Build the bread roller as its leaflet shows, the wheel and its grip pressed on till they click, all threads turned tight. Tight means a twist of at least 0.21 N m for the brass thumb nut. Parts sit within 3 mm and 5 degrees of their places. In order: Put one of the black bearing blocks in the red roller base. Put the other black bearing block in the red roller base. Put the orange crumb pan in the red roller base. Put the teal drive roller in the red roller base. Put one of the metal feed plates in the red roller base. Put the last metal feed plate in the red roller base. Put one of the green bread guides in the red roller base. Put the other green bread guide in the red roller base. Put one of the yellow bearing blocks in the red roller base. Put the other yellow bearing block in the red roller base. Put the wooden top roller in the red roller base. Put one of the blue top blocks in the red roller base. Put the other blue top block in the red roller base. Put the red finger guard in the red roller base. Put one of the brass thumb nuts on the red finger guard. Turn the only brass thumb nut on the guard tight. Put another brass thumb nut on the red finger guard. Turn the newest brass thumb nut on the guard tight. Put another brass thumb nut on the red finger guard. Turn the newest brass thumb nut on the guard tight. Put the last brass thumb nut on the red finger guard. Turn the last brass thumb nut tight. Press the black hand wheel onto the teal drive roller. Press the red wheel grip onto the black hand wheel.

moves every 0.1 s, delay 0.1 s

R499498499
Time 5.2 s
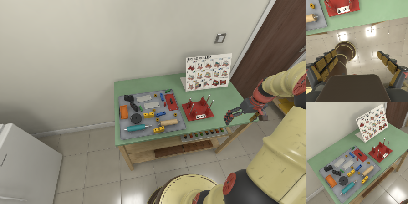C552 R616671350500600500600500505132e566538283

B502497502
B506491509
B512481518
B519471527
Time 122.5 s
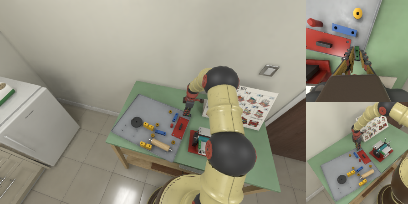C552 R562730405500600500517500598019e553582335

R500505500
R500512500500500500481
R500515499
R500512499
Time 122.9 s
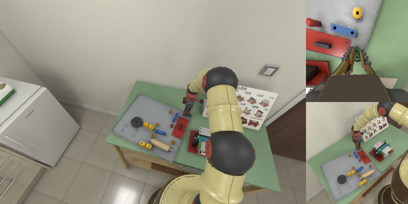C552 R562734405500600500517500598019e553586337

R500505499
hold
hold
hold
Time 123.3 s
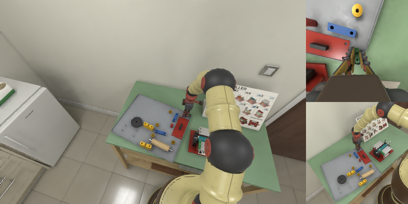C552 R562736405500600500517500598013e553587337

hold
R500490499
R500479499
R502465496501502500500
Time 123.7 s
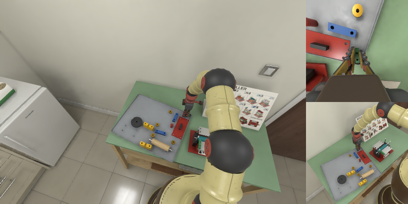C552 R562735405500600500517500598013e553584335

R505459490500505500500
R509461481500512500500
R513468474499517500500
R515475469499520500500
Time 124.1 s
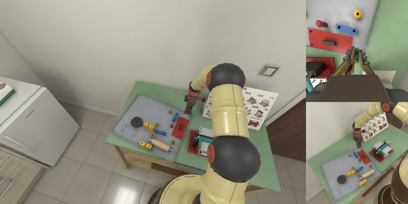C552 R564720400500600501528499596012e554572327

R516476469499521500500
R515477468499521500500
R515476469499521500500
R515476469499521500500
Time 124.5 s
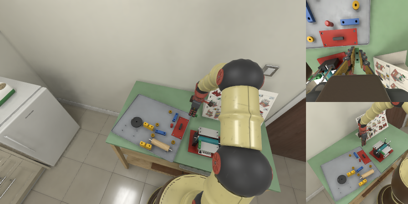C552 R570711388500600501554499584012e556562317

R515476469499521500500
R515477468499520500500
R515477469499520500500
R516477469499521500500
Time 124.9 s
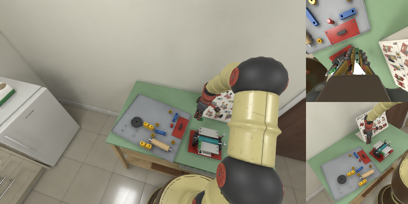C552 R576702376500600501576499565012e558554306

R515476469499521500500
R515478468499521500500
R515480468499520500500
R516483467499520500500
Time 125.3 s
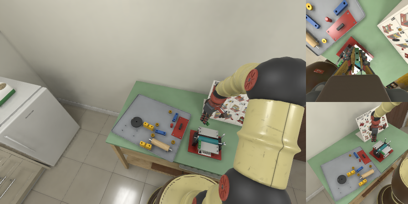C552 R582693364500600501591500540012e558547294

R517485466499521500500
R517488465499521500500
R517491465499521499500
R517495464499520499500
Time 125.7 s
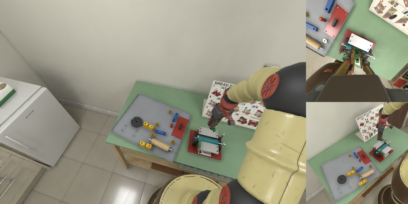C552 R589688351499600501599501513012e559542284

R517497464499520500500
R518498463499521500500
R518500465499520499500
R513509473500515499500
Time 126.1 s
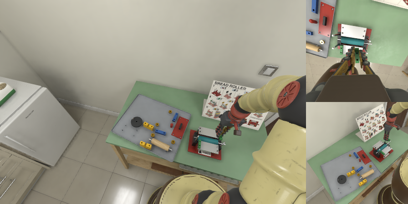C552 R596687337499600501599501484012e559540276

R507518483500509500500
R503519493
R501513498499501499500
R499505500
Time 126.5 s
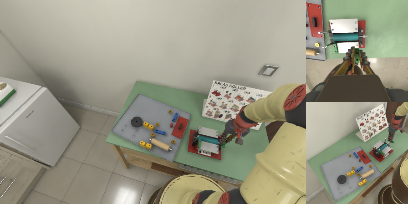C552 R599694331499600500596501473012e562542279

hold
hold
hold
hold
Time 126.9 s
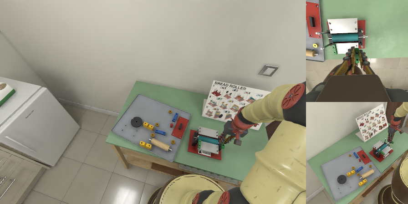C552 R599695331500600500596500473012e562542279

R500499499
hold
hold
hold
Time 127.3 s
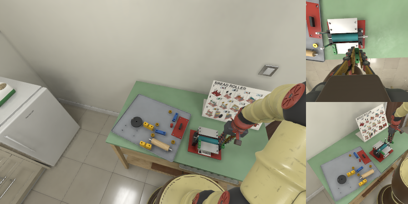C552 R599695331500600500596500473012e562543279

R498506499
R497515499501501499500
R497525499
R498530498
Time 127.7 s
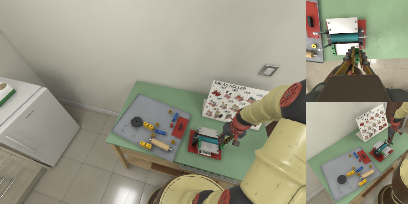C552 R598701331501600500596499472012e564545283

R499528498500500500500
R499522498
R500513499
R499509498
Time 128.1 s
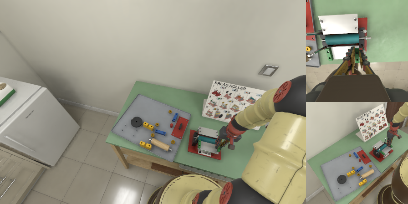C552 R598711331501600500596500472012e568550288

R499506499
R499507499500500500510
R499507499
R499507499
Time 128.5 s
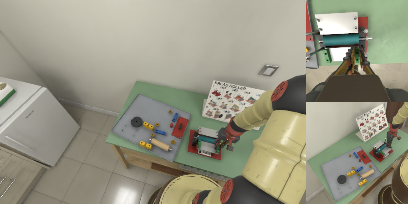C552 R598714331500600500596500472013e570552291

hold
hold
hold
hold
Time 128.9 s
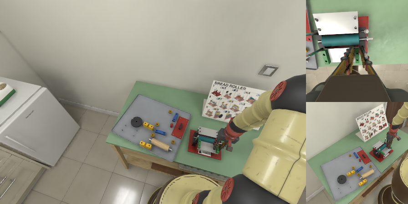C552 R598715331500600500596500472023e570553292

hold
R499491498
R499480498
R500463499
R498452499500499500513
R490448503500497500500
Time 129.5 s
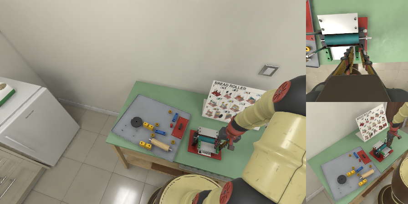C552 R598706331501600500596499472023e565546283

R479454507500494500500
R464471515500489500500
R452489520499484501500
R445500522499482501500
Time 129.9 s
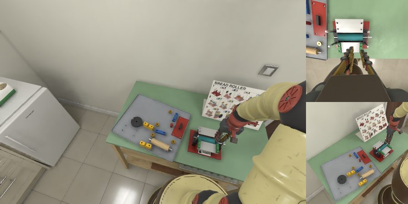C552 R588691336501600501598499482027e556540278

R445503523500482501500
R445502522500482501500
R445502521500481501500
R444501521501481501500
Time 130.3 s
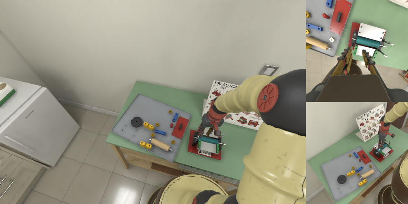C552 R567692345502600500600498507036e549541282

R444503522501482502500
R444503523501482502500
R445504523500482502500
R446507522500481502500
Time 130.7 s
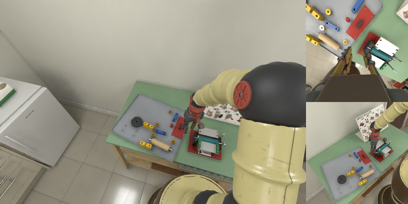C552 R545693354502600500595498532036e541543289

R446510521500481502500
R447513521500481502500
R447515521501481501500
R449519521501482501500
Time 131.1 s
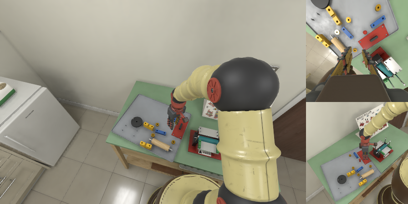C552 R524698363501600500583499555036e532549299

R450522520500482501500
R451524520500482502500
R451525520500481502500
R452526519501482502500
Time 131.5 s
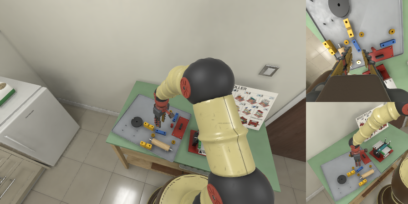C552 R505707372501600499567500574036e522558309

R456526517501483501500
R470527511501488501500
R485526505
R497521501
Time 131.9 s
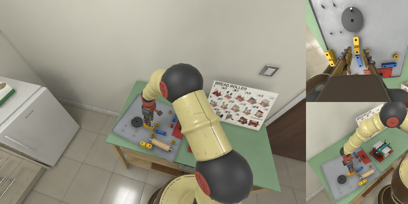C552 R490718378501600499551500586036e514568317

R500512500
R501505499
hold
hold
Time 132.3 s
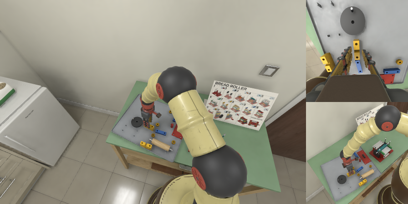C552 R489723378500600500551500586036e513570319

hold
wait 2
R501498499
R502497499
hold
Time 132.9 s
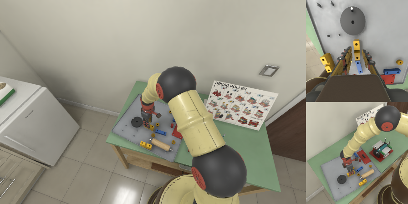C552 R489723378500600500551500586036e513570319

hold
hold
R501504499500498500500
R501509498
R502514498500498500500
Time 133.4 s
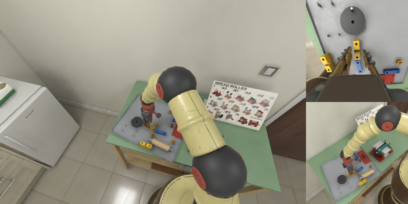C552 R489724379500600500550500587036e512571320

R501514499500499500464
R501512499
R501508499
R501503499
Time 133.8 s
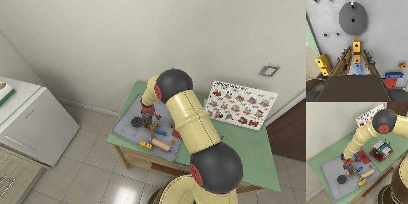C552 R489730378501600500549500587036e512575322

hold
hold
hold
hold
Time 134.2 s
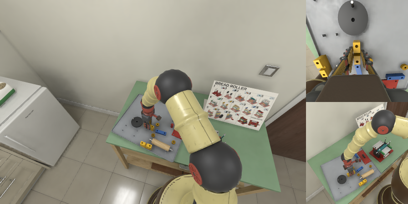C552 R489731378500600500549500587021e512575322

hold
hold
R501490499
R502480499
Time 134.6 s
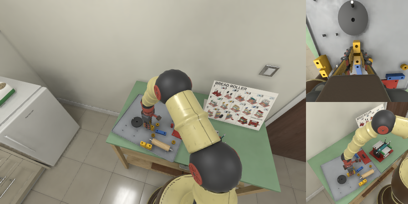C552 R489731378500600500549500587021e512575322

R505466498501502501500
R511459496500505501500
R524462492500511500500
R536471488499516500500
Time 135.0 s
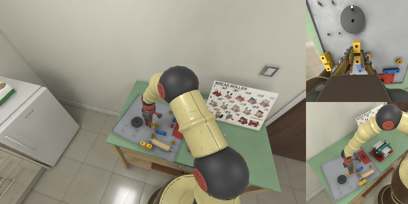C552 R492718377499600501553500585021e517564315

R543478485499520500500
R544479485499521500500
R544480484500520499500
R544480484500520499500
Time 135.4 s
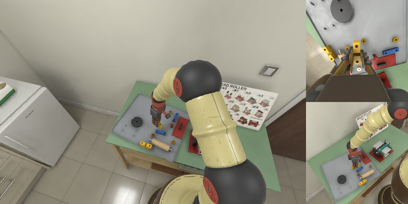C552 R508710372499600500574501568021e527556308

R544479484500520499500
R544479485499520499500
R544480485499520499500
R544480486499521499500
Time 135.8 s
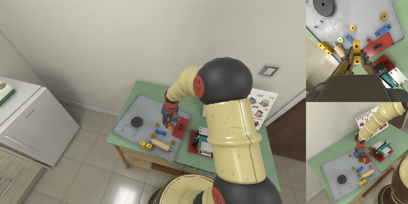C552 R525702366499600501589500545021e535549300

R544480485499521499500
R544479485500520499500
R544480484500520499500
R544479485500520499500
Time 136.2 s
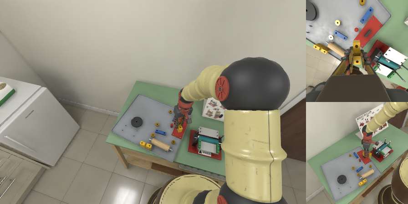C552 R542694360499600501598501518021e543544290

R544480485499520499500
R544480485499520499500
R544480486499521499500
R542482486499520499500
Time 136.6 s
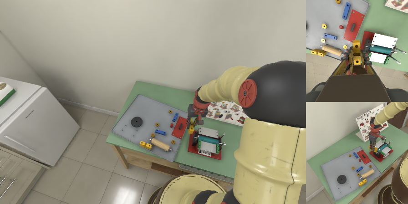C552 R559687354499600501600501490021e548540282

R531496489500514499500
R519510493500508499500
R508516497
R502511500
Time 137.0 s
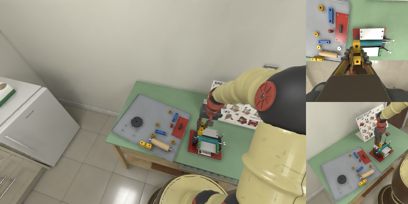C552 R569687351500600500596501473021e551541283

R500505499
R499500498500500500500
hold
hold
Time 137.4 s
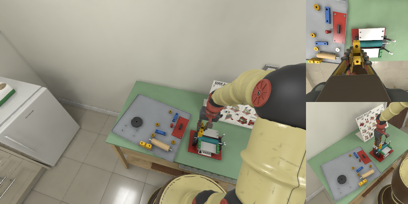C552 R570690350500600500596500473021e551541283

hold
hold
hold
hold
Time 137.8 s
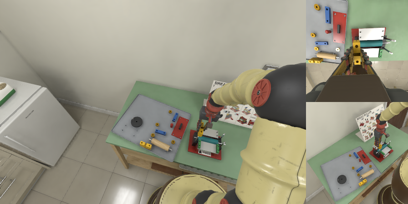C552 R570690351500600500596500473021e551541284

R499499498
hold
hold
hold
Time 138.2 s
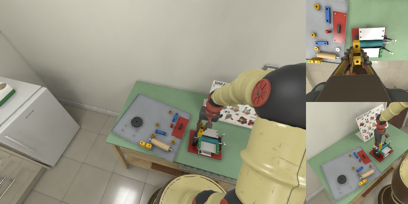C552 R569690350500600500596500473021e551541284

R500502500500501500500
R500505501
R500508500
R500508500
R500514498
